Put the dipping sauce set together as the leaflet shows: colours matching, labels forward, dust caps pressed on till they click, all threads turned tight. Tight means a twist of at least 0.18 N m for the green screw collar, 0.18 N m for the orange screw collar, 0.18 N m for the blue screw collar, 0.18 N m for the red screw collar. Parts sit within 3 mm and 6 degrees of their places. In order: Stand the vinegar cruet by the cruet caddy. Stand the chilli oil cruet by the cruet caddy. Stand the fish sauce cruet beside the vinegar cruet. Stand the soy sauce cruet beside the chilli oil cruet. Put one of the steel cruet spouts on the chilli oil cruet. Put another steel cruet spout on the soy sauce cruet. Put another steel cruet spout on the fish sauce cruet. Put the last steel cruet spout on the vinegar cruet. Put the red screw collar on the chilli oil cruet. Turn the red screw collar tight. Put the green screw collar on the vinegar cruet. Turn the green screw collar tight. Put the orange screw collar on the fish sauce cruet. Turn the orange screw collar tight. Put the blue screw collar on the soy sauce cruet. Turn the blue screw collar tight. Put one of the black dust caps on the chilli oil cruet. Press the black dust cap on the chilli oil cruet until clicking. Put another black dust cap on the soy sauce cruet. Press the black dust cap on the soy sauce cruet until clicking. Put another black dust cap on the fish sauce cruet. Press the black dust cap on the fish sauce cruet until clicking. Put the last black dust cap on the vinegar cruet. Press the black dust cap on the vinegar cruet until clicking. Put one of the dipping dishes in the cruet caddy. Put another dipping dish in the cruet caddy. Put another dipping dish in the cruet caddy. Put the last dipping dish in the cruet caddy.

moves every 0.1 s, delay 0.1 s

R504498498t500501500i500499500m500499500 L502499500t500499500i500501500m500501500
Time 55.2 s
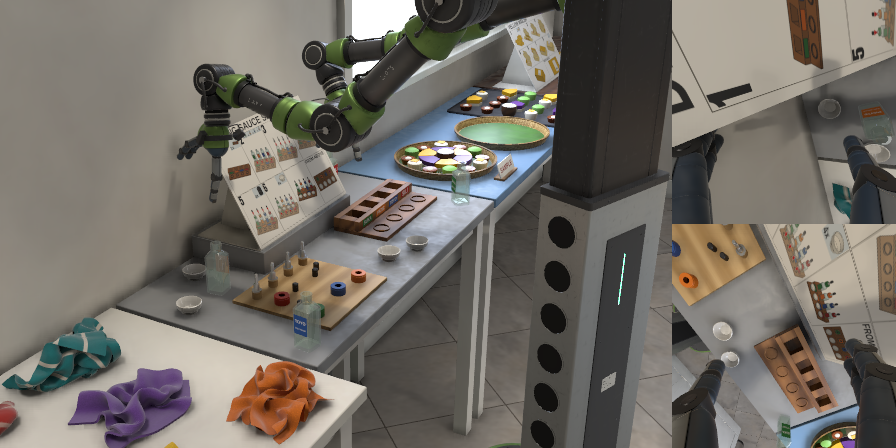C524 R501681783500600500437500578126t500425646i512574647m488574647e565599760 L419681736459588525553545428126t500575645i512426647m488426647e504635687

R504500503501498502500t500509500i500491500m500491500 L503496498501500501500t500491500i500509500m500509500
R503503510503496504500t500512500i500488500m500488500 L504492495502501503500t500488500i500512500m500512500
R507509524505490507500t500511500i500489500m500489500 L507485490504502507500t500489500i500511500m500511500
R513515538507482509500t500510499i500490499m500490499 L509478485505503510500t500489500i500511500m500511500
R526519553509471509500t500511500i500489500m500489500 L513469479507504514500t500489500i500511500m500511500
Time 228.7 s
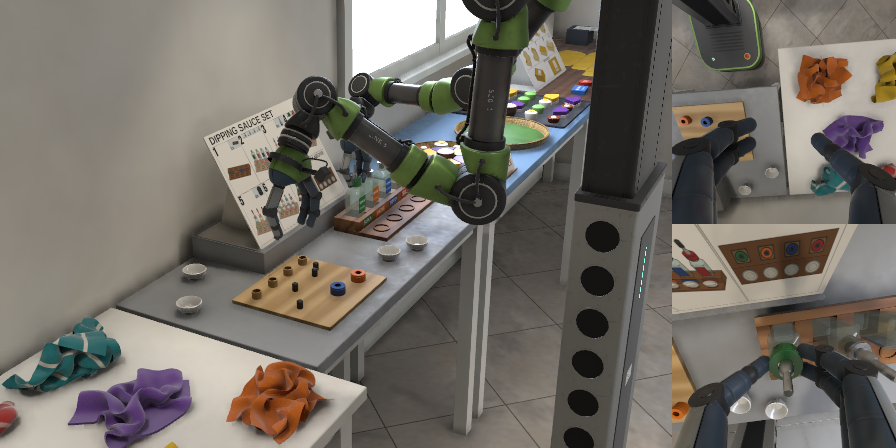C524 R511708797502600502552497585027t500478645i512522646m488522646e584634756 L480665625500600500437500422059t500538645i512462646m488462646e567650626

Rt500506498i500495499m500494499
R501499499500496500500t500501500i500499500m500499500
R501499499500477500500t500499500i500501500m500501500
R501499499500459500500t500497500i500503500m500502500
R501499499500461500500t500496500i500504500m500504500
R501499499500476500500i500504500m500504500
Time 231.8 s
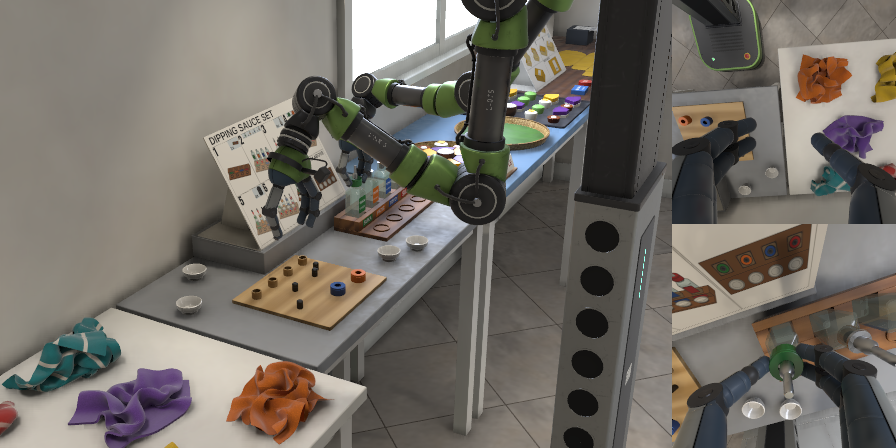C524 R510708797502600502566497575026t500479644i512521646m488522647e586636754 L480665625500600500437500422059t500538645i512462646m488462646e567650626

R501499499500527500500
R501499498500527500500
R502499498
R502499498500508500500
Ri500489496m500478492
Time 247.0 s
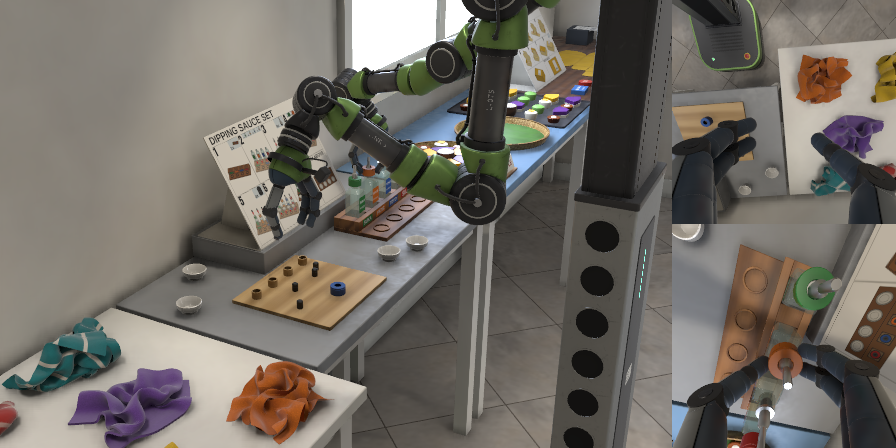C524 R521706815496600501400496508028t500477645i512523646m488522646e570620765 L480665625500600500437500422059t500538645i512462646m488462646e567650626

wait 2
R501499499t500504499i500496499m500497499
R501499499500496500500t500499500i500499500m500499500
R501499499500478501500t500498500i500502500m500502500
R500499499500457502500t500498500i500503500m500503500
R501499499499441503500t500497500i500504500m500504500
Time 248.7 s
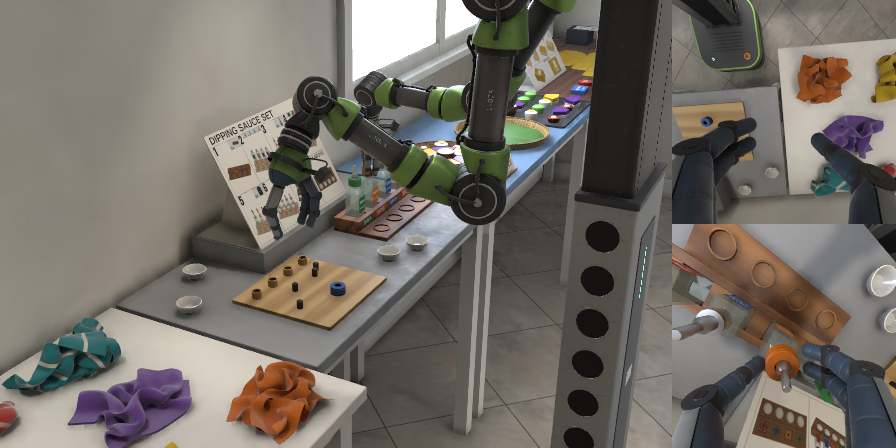C524 R520706814503599489527489404039t500471645i512527646m488528646e590640749 L480665625500600500437500422059t500538645i512462646m488462646e567650626

R500499501501475501500
hold
hold
hold
Rm500500501
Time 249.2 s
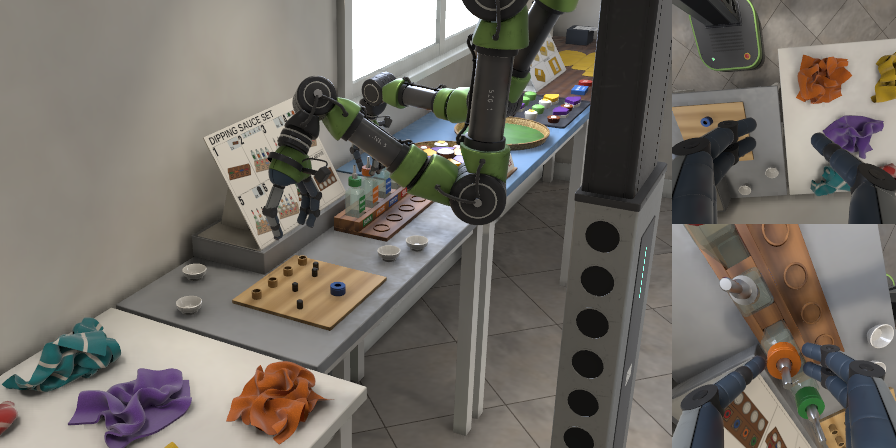C524 R520706815506599492563490423039t500471645i512527646m488528646e593641749 L480665625500600500437500422059t500538645i512462646m488462646e567650626

hold
Rt500504500i500497500m500497500
R501499499500499500500t500505500i500496501m500495500
Rm500495500
Rt500505500i500496500m500495500
Rt500505500i500495500m500495500
Rt500499500i500494500m500495500
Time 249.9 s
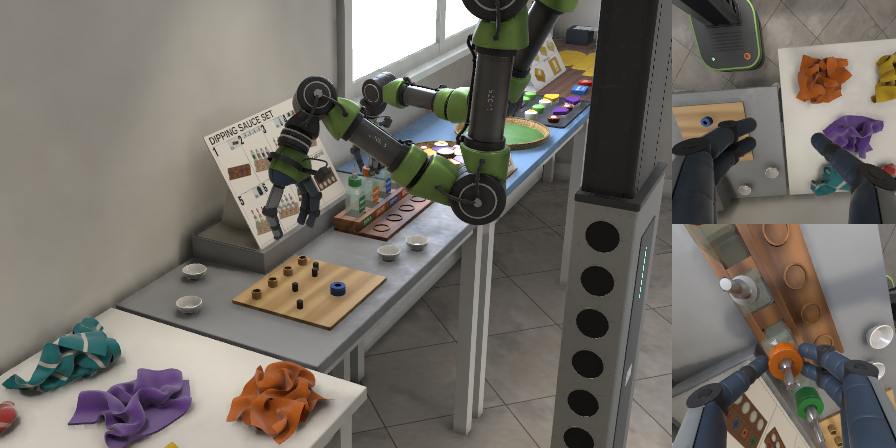C524 R520706815506599492564490423030t500476646i512524647m488523647e593641749 L480665625500600500437500422059t500538645i512462646m488462646e567650626

R502500499500504500500t500503499i500498499m500498499
R502500499500523500500t500507497i500496498m500496498
R502500499500545500500t500513496i500494498m500494498
R502499500500562500500i500493498
R502499500500570500500m500493498
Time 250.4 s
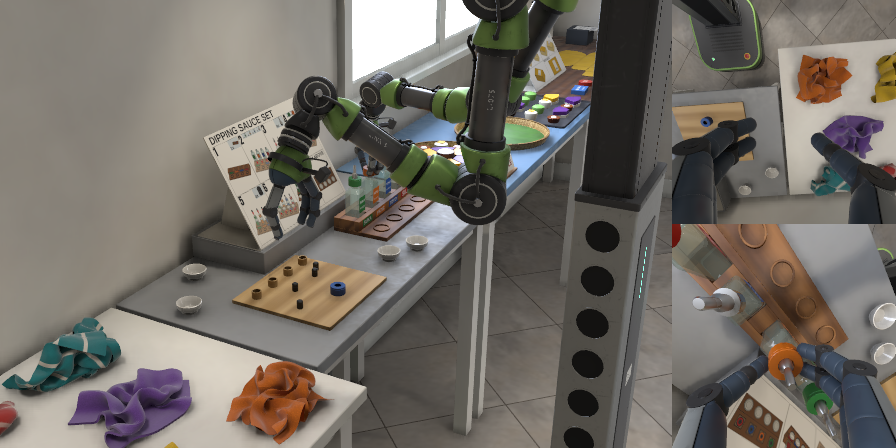C524 R521706814503599489530489405027t500477645i512522647m488522646e591640749 L480665625500600500437500422059t500538645i512462646m488462646e567650626

R502499500500573500500i500492498
R501499500501574499500m500492498
R501499500500575499500
R502499499500575499500
R502499499500575499500
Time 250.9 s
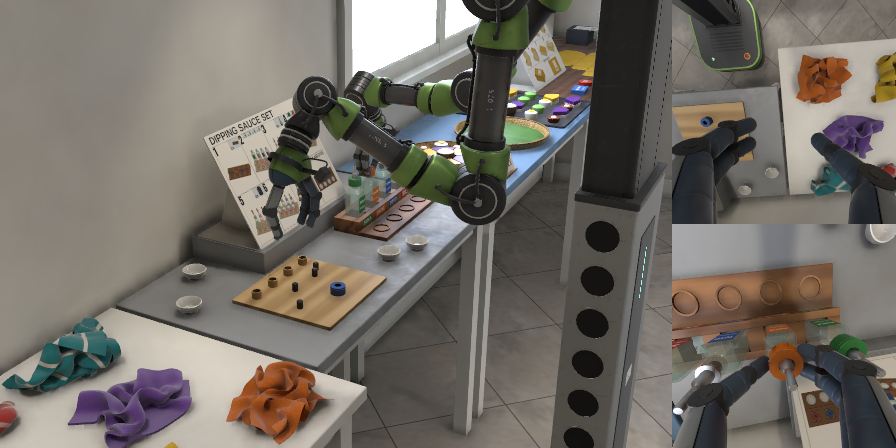C524 R520707815492599491441489420027t500478645i512522647m488521646e583635753 L480665625500600500437500422059t500538645i512462646m488462646e567650626

R502499498500574499500
R502499498499574499500
R502499498499574499500
R501499498499574500500
R501499498499574500500
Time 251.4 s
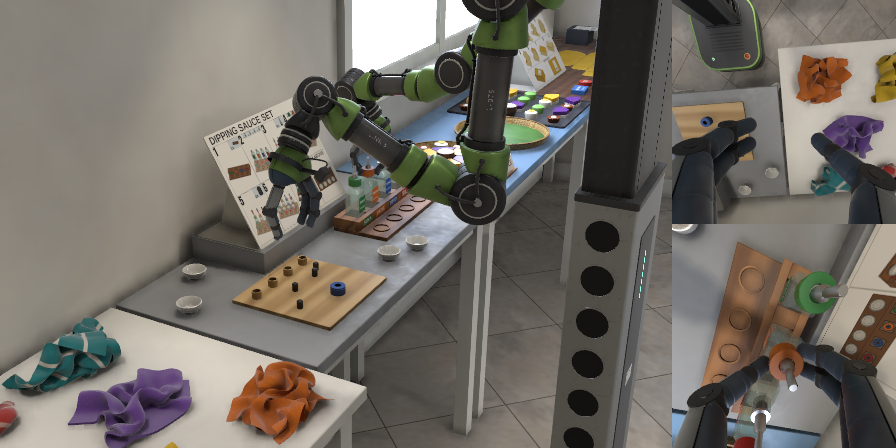C524 R520707814489599502402488513027t500478645i512522647m488521646e575626762 L480665625500600500437500422059t500538645i512462646m488462646e567650626

R501499499499574500500
R501499499499574500500
R501499499499574500500
R501499498499574500500
R501499498499574501500
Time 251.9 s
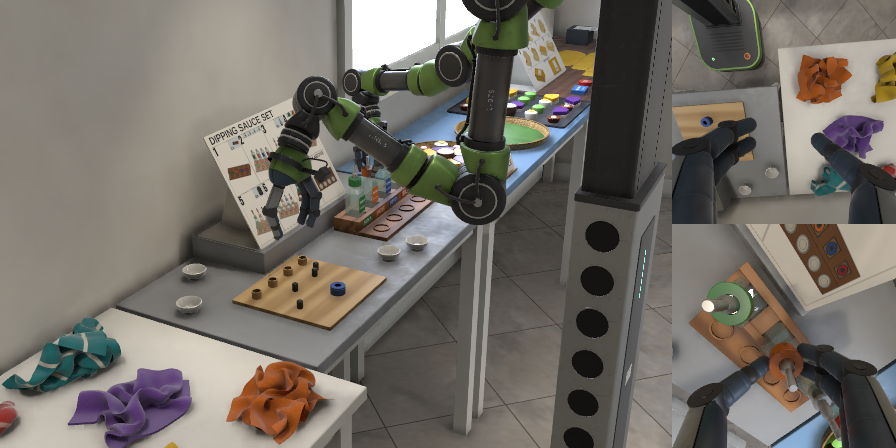C524 R520707814497599512473488595027t500478645i512522647m488521646e577624767 L480665625500600500437500422059t500538645i512462646m488462646e567650626

R500499498499574501500
R500499499499574501500
R500499499499574501500
R500499499499574501500
R500499500500574501500
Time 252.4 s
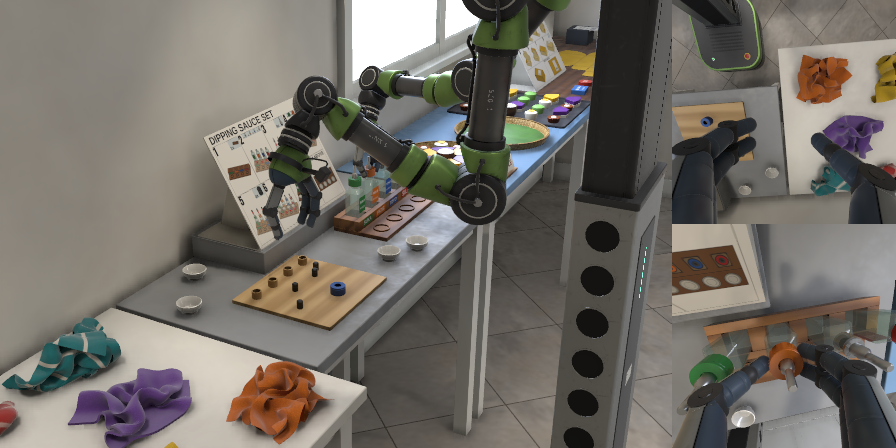C524 R520707814508599508570489571027t500478645i512522647m488521646e587633761 L480665625500600500437500422059t500538645i512462646m488462646e567650626

R501499500500574501500
R501499500501574501500
R501499500501573501500
R501499501501571501500
R500499501502553501500
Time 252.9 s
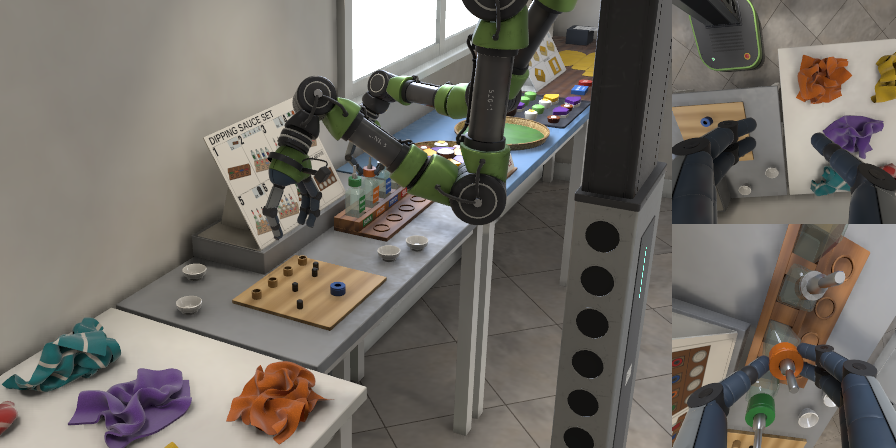C524 R520707814511599496596489475027t500478645i512522647m488522647e593640752 L480665625500600500437500422059t500538645i512462646m488462646e567650626

R500499501502531501500
hold
hold
hold
hold
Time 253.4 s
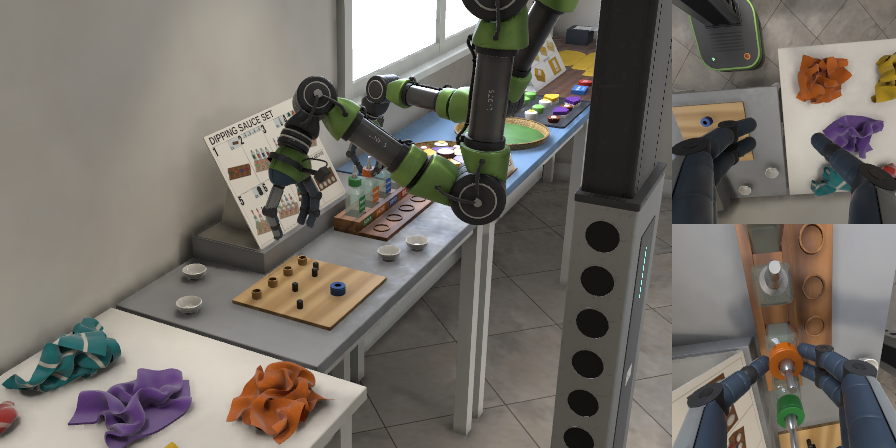C524 R520707815508600495586490450027t500478645i512522647m488522647e594641750 L480665625500600500437500422059t500538645i512462646m488462646e567650626

Rt500506499i500495499m500495499
R501499499500496500500t500501500i500499500m500499500
R501499499500476500500t500499500i500501500m500501500
R501499498500454499500t500498500i500503500m500503500
R501499498500436500500t500497500i500504500m500504500
R500499498500429500500t500497500i500504500m500504500
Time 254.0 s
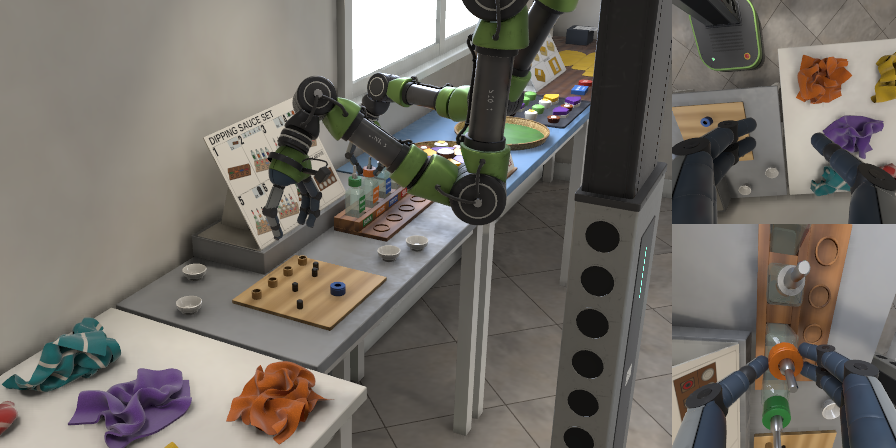C524 R520707814511599498597489478032t500475645i512524647m488524647e593640751 L480665625500600500437500422059t500538645i512462646m488462646e567650626

R500499499500426501500t500497500
R500499499500426501500
R500498499499426501500
R501498499499426500500m500501500
R502498499499426500500
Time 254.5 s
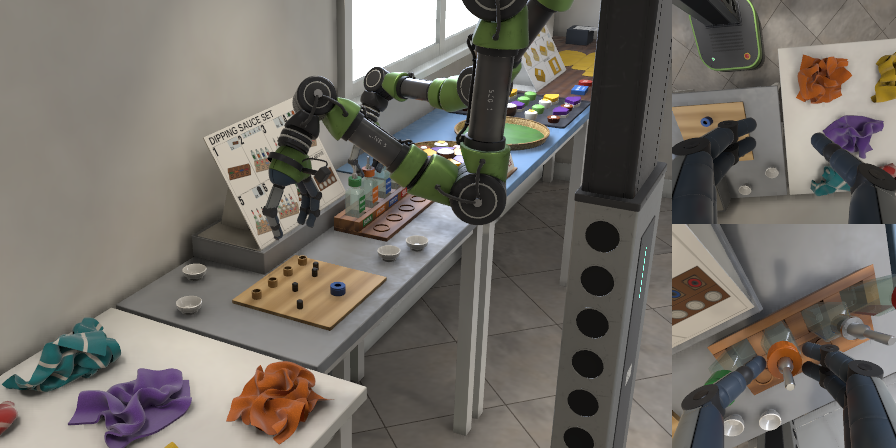C524 R520707814507599509568489573039t500472645i512528647m488527647e588635759 L480665625500600500437500422059t500538645i512462646m488462646e567650626

R502499498499426500500
R502498498499426499500
R502498498500426499500t500499500
R502498498500426499500
R502499499500426499500
